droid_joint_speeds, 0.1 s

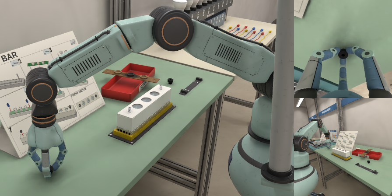R joints -44 53 60 -7 61 -143, 452 455 21, 1 0 -100, -98 -18 -1, 20, tips 0 -17 146, 16 9 146, -16 9 147. Torso joints 255. Base. Camera -145 1024 647, 42 -79 -45, -87 -49 5

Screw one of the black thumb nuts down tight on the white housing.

[-0.01, -0.39, 0.20, 0.01, 0.18, -0.02, 0.97, 0.000, 0.000, 0.000, 0.000, 0.000, 0.000, 0.000, 0.000, 0.000, 0.000, 0.000, 0.000, 0.00]
